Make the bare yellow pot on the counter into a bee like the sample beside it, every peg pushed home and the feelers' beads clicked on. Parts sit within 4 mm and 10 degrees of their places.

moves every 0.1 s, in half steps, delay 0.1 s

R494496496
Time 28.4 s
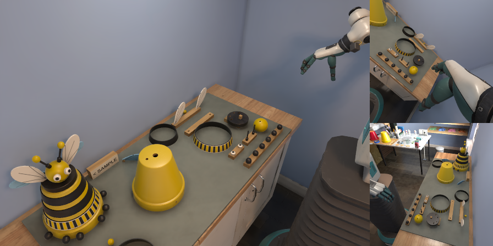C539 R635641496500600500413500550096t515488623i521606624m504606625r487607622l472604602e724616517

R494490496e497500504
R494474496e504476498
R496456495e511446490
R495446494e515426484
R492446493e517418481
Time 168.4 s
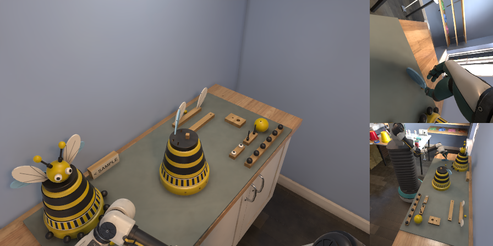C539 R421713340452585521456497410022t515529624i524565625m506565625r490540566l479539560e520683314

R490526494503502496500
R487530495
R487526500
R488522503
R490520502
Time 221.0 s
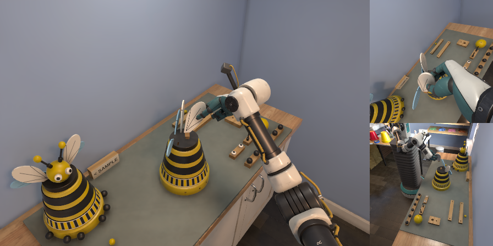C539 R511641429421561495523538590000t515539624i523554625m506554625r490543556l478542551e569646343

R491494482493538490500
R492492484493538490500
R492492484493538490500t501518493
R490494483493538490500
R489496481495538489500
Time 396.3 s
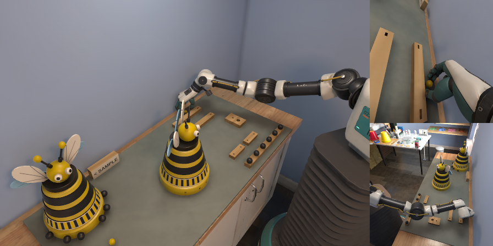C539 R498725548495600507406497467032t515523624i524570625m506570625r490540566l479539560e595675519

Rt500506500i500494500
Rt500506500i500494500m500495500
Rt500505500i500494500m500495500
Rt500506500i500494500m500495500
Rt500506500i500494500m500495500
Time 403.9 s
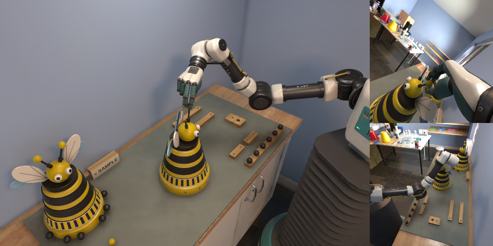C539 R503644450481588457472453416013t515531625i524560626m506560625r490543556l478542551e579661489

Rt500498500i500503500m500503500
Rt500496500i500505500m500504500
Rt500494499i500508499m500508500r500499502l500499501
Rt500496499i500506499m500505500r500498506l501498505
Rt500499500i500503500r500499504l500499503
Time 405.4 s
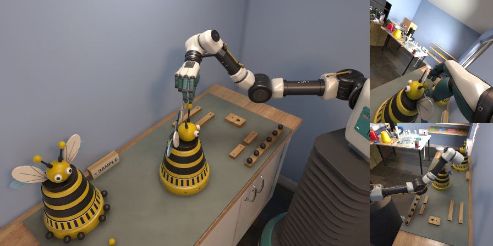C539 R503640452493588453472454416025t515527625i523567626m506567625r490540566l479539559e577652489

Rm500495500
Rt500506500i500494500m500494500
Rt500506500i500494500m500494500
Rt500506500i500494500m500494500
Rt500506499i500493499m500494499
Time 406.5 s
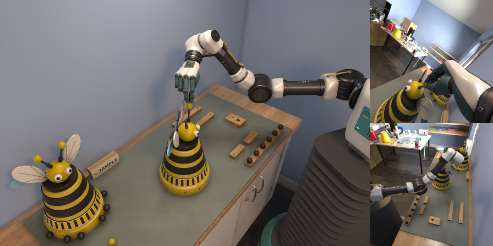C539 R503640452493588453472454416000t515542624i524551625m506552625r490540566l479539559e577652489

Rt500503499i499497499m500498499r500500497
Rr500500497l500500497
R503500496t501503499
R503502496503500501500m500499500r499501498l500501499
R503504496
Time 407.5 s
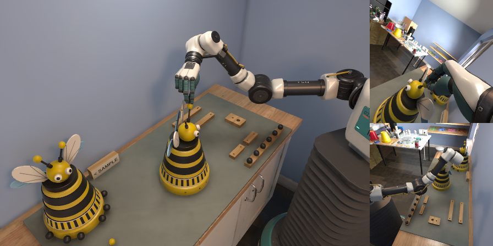C539 R503641452493589454472454416000t515542624i524551625m507551624r490541560l478540555e577653488

R501514488
R501516488
R501518488
R498522487
R498524486i499496498
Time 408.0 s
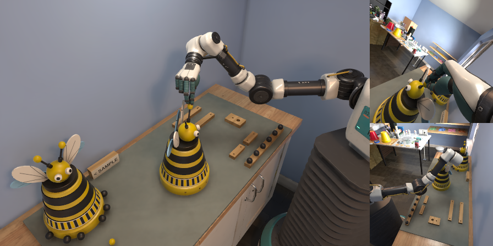C539 R503641451492588454472454416000t515543624i524551626m507551624r490541560l478540554e577653488

R498526486
R497530484
R496532482
R493534481
R493538481
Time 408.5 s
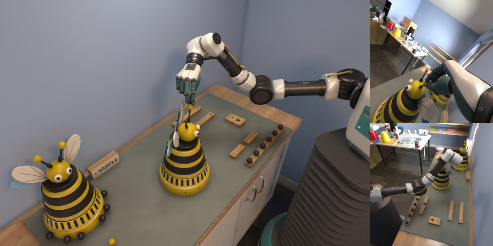C539 R504641451491588454473453416000t515543624i525554626m506549623r490541560l478540554e577654488

R496502495502500499500
R495502498501500497500
R495504494
hold
hold
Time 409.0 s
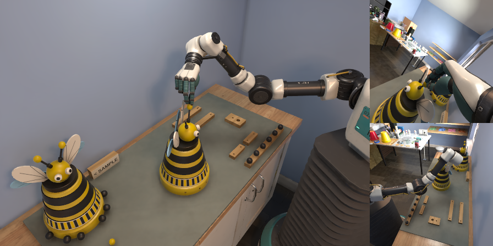C539 R503641450492588454472453416000t516543624i525552626m507550624r490541560l478540554e577653488

hold
hold
hold
R500510500503498496500
R502510504502498495500
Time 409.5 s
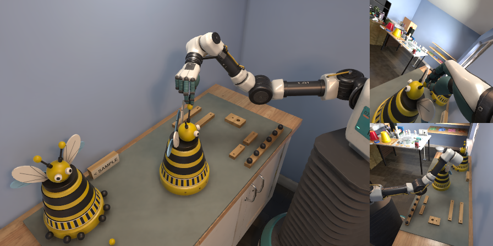C539 R503641451492588454472453416000t516543624i525552626m506550624r490541560l478540554e577653488

R502504504
R503496505
R504494503
R504494500
hold
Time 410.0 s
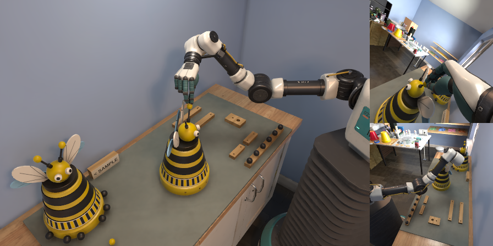C539 R503641452495589454472455415000t516543624i524551625m507551624r490541560l478540554e577652489

Rt500504499i499497499m499499500
hold
hold
Rt500506498i498496499m500498499r500501499
R503496501t500507498r500501498l500501499
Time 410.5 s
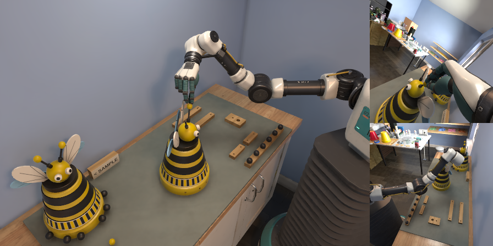C539 R503641452495589454472455415000t515543624i524551626m506551625r490541559l478540554e577652489

Rt501508497i498495498m500497499l500501498
Rt501509496i499494497m500496498r500501498
R504498498t501510496i499493497l500501498
Rt500503499i499497499m500499500r499501498
Rr499500500l501500500
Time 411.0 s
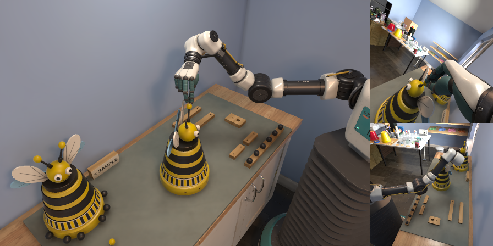C539 R503641453494589454472455415000t515544624i524550625m506550624r490543557l478542552e577651489

Rr500499502l501499502
Rr500499503l501499503
Rr500499503
hold
Rt500503498i500498499l500499501
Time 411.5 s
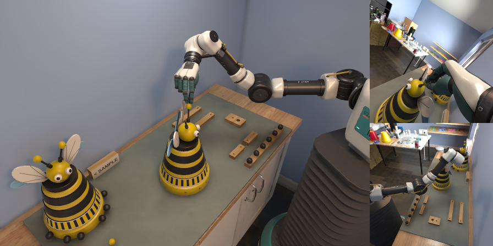C539 R503641453494589454472455415000t515543624i524551626m506551625r490542560l479541554e577652489

hold
Rt500503499
hold
Rt500504499i499497499
hold
hold
Rt500504499
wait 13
Rt500503499
Ri499498500
hold
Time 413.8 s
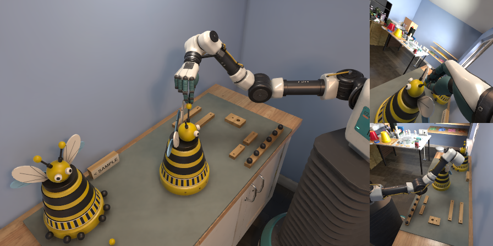C539 R503641453495589454472455415000t515543624i524551625m506551625r490541560l478540555e577652489

Rt500504499i499497499
hold
Rr500500501
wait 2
Rl501500500
hold
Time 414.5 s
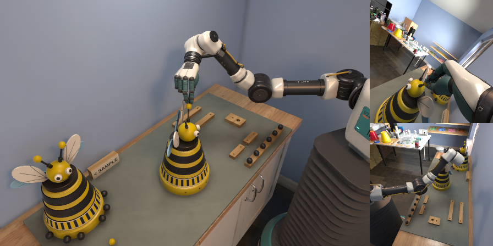C539 R503641453495589454472455415000t515543624i524551626m506551625r490541561l479540555e577652489

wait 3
Ri500498499
hold
hold
Ri499498499
R504494498
R506484504t500500499i499500500m500502500l500500501
R507472510t500494499i500505500m500507500r500500502l500500502
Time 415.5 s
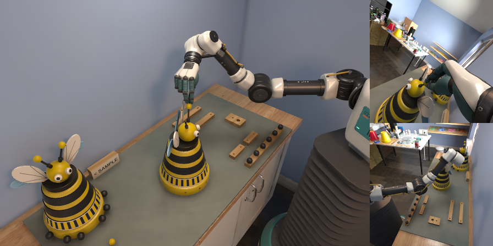C539 R503641453495589454472455415000t515543624i524551625m506551625r490541561l479540555e576651489

R507468514t499490500i501510500m500510500r500501503l500500503
R506470513t500490501r500500502
R506480508i500506500r500500502
Ri499502500l500500501
hold
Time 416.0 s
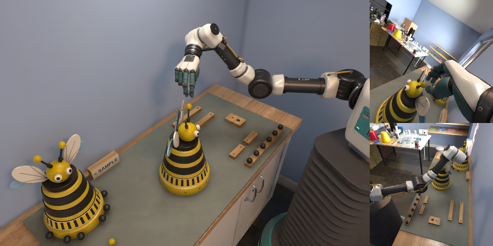C539 R504635456495589454472455415013t515533625i525561625m506561625r490541564l478540558e576647490

R504496498r500499501
Rl501500501
Rr500499501
hold
R504492498l500499501
R504478498e503478501
R505462497e504458500
R506446499e506442499
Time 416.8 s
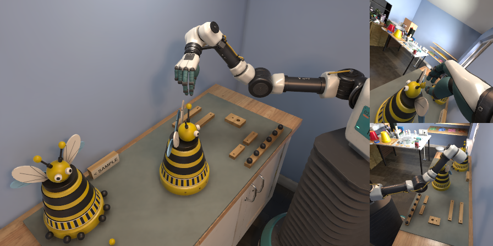C539 R503633456495589454472454416014t515532625i524561625m506561625r490540566l478539560e576645490

R506444499e505436497
R504452498e504442498
R503454496e504446498
R503462496e504456500
R504464498e504458503
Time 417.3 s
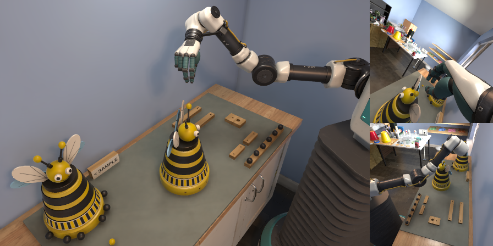C539 R504619456494589454472454416014t515532625i524561625m506561625r490540566l478539560e577629489

R504458498e503450501
R504456498e503450501
R504460498e503456501
R504470498e502466504
Re502480504
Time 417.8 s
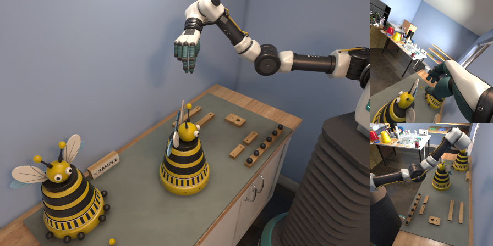C539 R503611456494589454472454416014t515532625i524561625m506561625r490540566l478539560e578620489

hold
hold
hold
hold
hold
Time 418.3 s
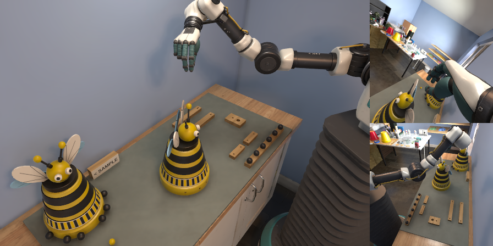C539 R503610456495589454472455415014t515532625i524561625m506561625r490540566l478539560e578618489

B500501499
B502503498
B504507495
B507511492
B509515490
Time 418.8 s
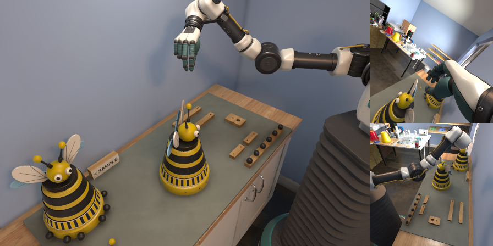C539 R503610456494589454471454416014t515532625i524561625m506561625r490540566l478539560e578618488

B512520488
B514524485
B516527482
B518530480
B520534478
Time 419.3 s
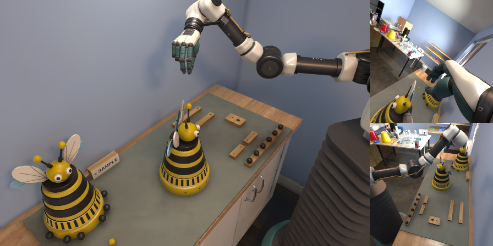C539 R501610450491589455466455418014t515532625i524561625m506561625r490540566l478539560e578618477

B522537476
B525540473
B527543471
B529546470
B530549468
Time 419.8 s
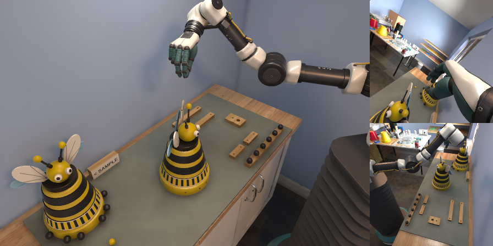C539 R497610443486589456457454422014t515532625i524561625m506561625r490540566l478539560e577618462

B532551466
B533553465
B534555464
B536557462
B537559460
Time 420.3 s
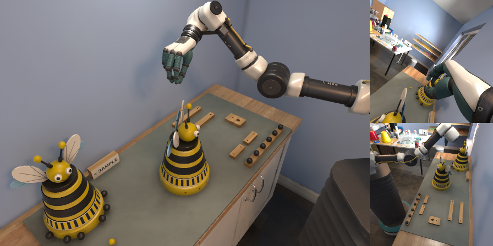C539 R491610434481589458447454428014t515532625i524561625m506561625r490540566l478539560e572618442

B538560460
B538561460
B539562459
B539562458
B540563458
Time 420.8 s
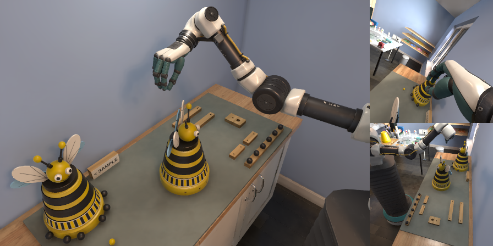C539 R483610425474589462437455437014t515532625i524561625m506561625r490540566l478539560e564618420

B540563458
B540563458
B539562458
B540563458
B539561459
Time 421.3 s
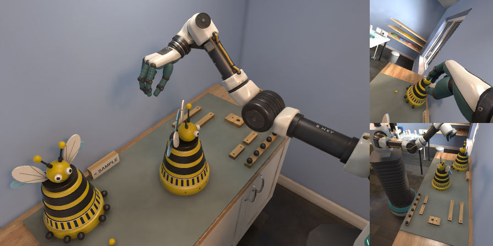C539 R473610417468589466427455449014t515532625i524561625m506561625r490540566l478539560e553618399

B538560460
B537559461
B536558461
B535556463
B533554465
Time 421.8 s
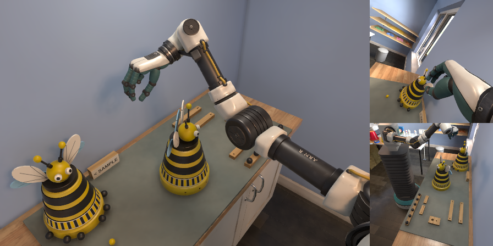C539 R463610412464589471421455459014t515532625i524561625m506561625r490540566l478539560e542618385

B532552466
B531549467
B530547468
B527544470
B525541473
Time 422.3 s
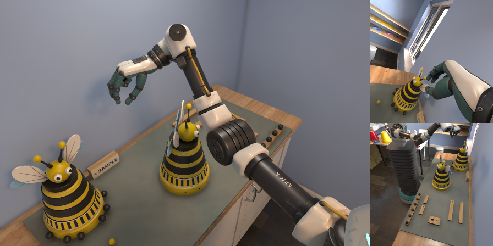C539 R454610408461589476416455469014t515532625i524561625m506561625r490540566l478539560e528618371

B523538476
B521535477
B519531479
B516527482
B514524485
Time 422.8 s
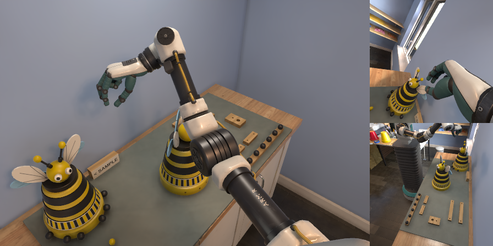C539 R446610406459589479414455477014t515532625i524561625m506561625r490540566l478539560e516618361

B512520487
B510516489
B507512491
B505509494
R502496495
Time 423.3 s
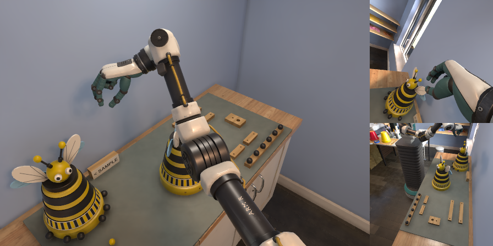C539 R444610405458589481413455480014t515532625i524561625m506561625r490540566l478539560e511618358

hold
hold
hold
hold
hold
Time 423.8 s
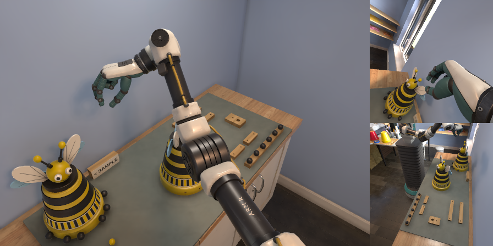C539 R444610405458589481413454481014t515532625i524561625m506561625r490540566l478539560e511618358

hold
hold
hold
hold
hold
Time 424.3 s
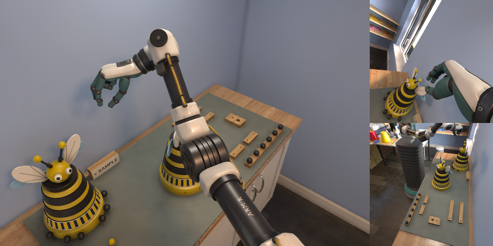C539 R444610405458589481413455480014t515532625i524561625m506561625r490540566l478539560e510618358

R499496494
hold
hold
hold
hold
R500520487503498496500t500491500i500509500m500509500
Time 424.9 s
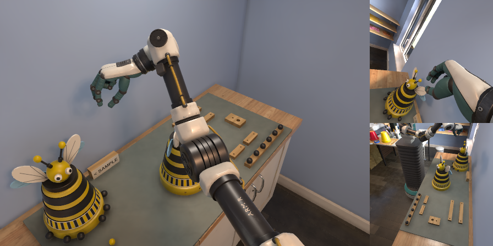C539 R443610405458589481413455480014t515532625i524561625m506561625r490540566l478539560e510618358

R498544477504498494500
R494572463506496490500
R490588456508494489500
R490600452510492489500
R491602453509492487500
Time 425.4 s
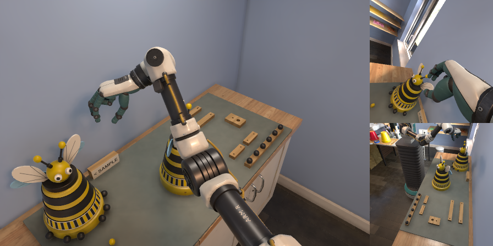C539 R442623400464592484411461476032t515523625i524570625m506570625r490540566l478539560e511632357

R491600453509490487500
R491602453509490487500
R491602453509488487500
R491602453509488487500
R493600452507488488500
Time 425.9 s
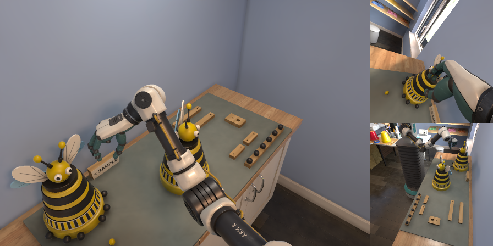C539 R440651389476596489410473466032t515523625i524570625m506570625r490540566l478539560e512652350

R493602452507490488500
R493602452508488489500
R492602451508488489500
R492600451506488490500
R490600452506488488500
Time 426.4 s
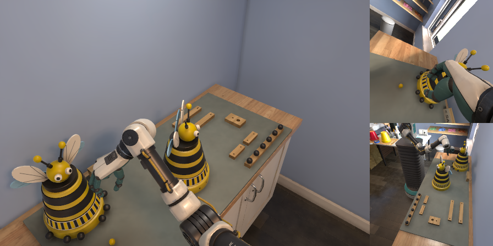C539 R439677378486599494412485456032t515523625i524570625m506570625r490540566l478539560e510667338

R490600452506488488500
R490600452505490491500
R493594457506490493500
R494586465504492494500
R496566478503494496500
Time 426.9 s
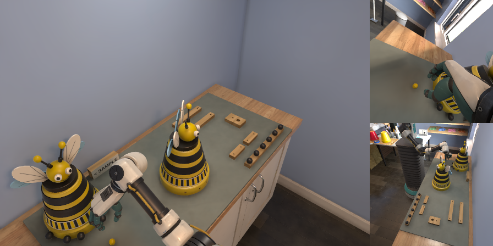C539 R437704366495600497416495447032t515523625i524570625m506570625r490540566l478539560e507677325

R498546487503496496500
R499522494
hold
hold
hold
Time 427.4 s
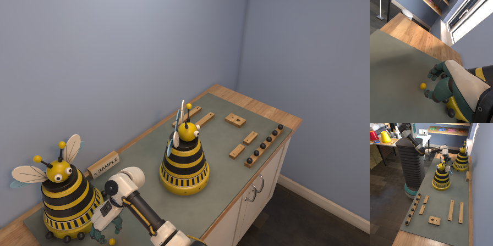C539 R436715364498600499417498444032t515523625i524570625m506570625r490540566l478539560e506679322

hold
hold
R499496498
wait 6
R501514497
R501532497
R501538497498500501500
R499532498
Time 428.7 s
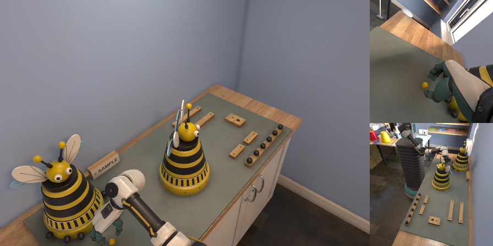C539 R436720364498600498417497444032t515523625i524570625m506570625r490540566l478539560e507679321

R499528498
R500526496
R500514496
R500504496
hold
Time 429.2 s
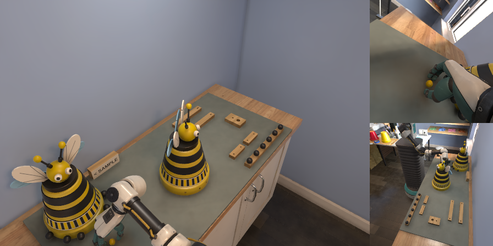C539 R436725363498600498417497444032t515523625i524570625m506570625r490540566l478539560e507679321

Rt500506500i500495500m500496500
hold
Rt500507500i500495500m500496500
Rt500507499i500495500m500496500
Rt500507499i500495500m500496500
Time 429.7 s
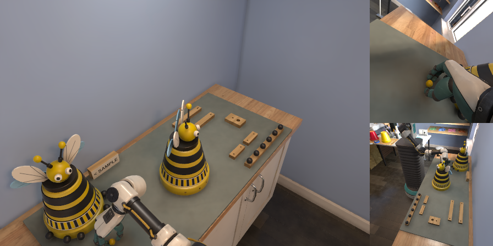C539 R436725364498600498417497444024t515526625i524565625m506566625r490540566l478539560e506679321

Ri500495500m500496500
Rt500505500i500495500m500495500
Rt500505500i500495500
Rt500500499i500500499m500495500
Rt500505498i499498499m500499499l501500499
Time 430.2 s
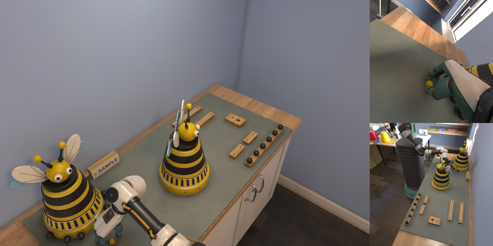C539 R436725364498600498417497444015t515530625i524559626m506560626r490540566l478539560e506679321

Rt501510497i499496498m500498498r500500498l501501498
Rt501512497r500500497l501500497
Rt501510498m500497499l501500497
Rr500500497l501500497
Rr500500497
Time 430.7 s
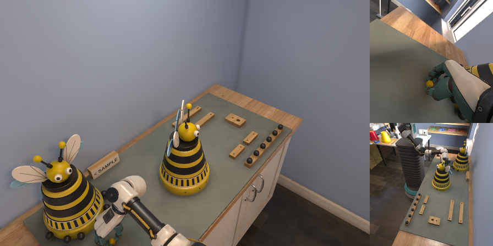C539 R436725364498600498417497444014t515531624i524559625m506560625r490540563l479539556e507679321

Rl500500498
Rr500500497l500500498
hold
Rr500501497l500501498
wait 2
Rm500496498r500501499l500501499
hold
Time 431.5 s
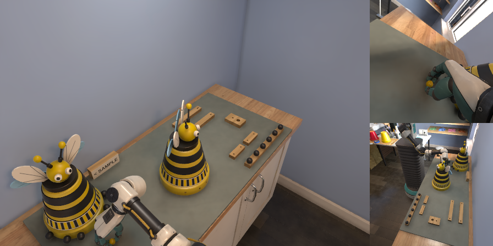C539 R436725364498600498417497444014t515531624i524559625m506560625r490541558l479540553e507679321

hold
Rr499501499l500501499
hold
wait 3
R501480497
R501456497
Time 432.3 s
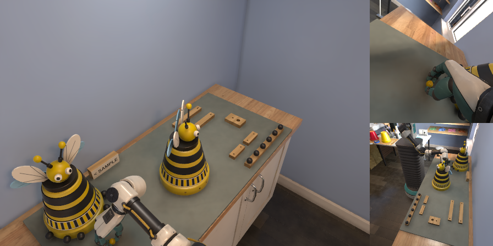C539 R436725364498600498417497444014t515531624i524559625m506560625r490542556l478542551e507679321

R505434502504504500500
R512422507507508501500
R529412519510512502500
R543404530512514503500
R552402535512514503500
